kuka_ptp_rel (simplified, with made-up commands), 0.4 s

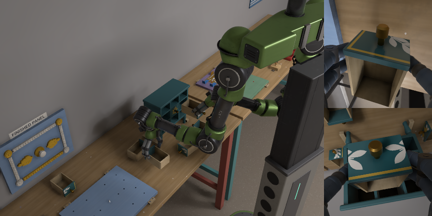R joints -57 -1 114 -50 -105 -51, 427 70 235, 56 25 -79, -28 95 11, 65, tips 0 -40 145, 12 41 147, -12 43 147. L joints 26 5 92 25 -110 88, 420 382 102, -23 20 -95, 23 -94 -25, 67, tips 0 43 145, 12 -40 146, -12 -42 147. Torso joints 816. Base. Camera -674 1073 1375, 65 -45 -61, -58 -81 -2

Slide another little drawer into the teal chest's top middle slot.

R: PTP_REL {A1 0.52, A2 2.90, A3 -2.51, A4 -0.05, A5 0.21, A6 -0.47}
R: GRIP(50.1)
L: PTP_REL {A1 -0.03, A2 -0.07, A3 0.12, A4 0.00, A5 -0.02, A6 0.04}
L: GRIP(52.1)
